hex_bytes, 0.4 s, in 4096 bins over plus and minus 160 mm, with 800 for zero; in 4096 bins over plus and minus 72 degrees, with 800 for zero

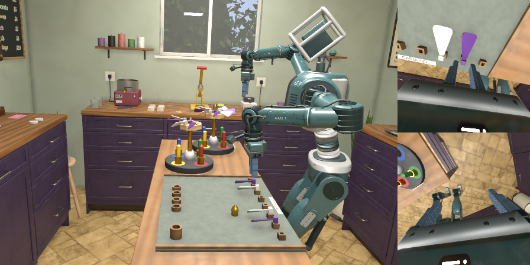R 270 228 1863, 0 100 0, 24 0 97, 110. L 215 420 1124, 9 100 0, -5 0 100, 27. Base. Camera 1368, 1 24 97, 100 -4 0

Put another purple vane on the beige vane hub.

80080080080080080000080380283F800800800C24800800800
